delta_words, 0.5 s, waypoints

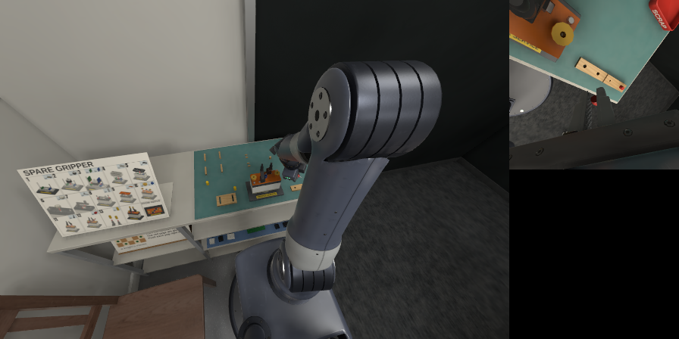R 181 574 426, 33 92 23, 38 -35 86, 11. Base. Head -13 52. Camera 732, 1 79 62, 100 -1 0

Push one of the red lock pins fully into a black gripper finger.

R left 37 down 8 near 16 tipnear 4 ccw 43 tipright 9 close 11 B500500500
